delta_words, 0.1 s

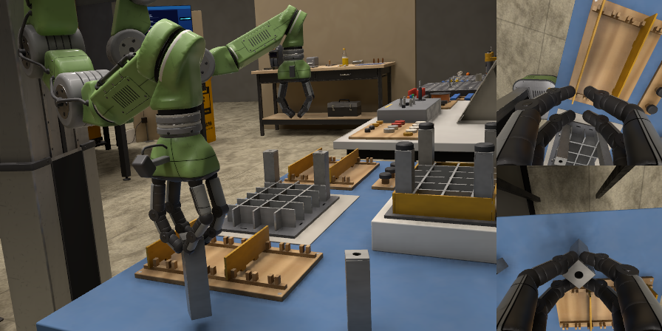R -98 254 715, 1 100 0, -88 1 48, 1, tips 20 -9 146, 18 8 146, -18 9 146, -18 -10 146. L 125 189 1552, 0 100 0, 98 0 -21, 10, tips 19 13 147, 18 -13 146, -18 -12 146, -18 13 147. Base. Camera 385, -2 21 98, 100 7 0

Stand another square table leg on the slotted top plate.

R right 11 up 34 away 19 cw 1 close 1t499525485i500463475m500465477r500536476 L right 0 open 1t500499500i500500500m500501500r500500500 B500500500
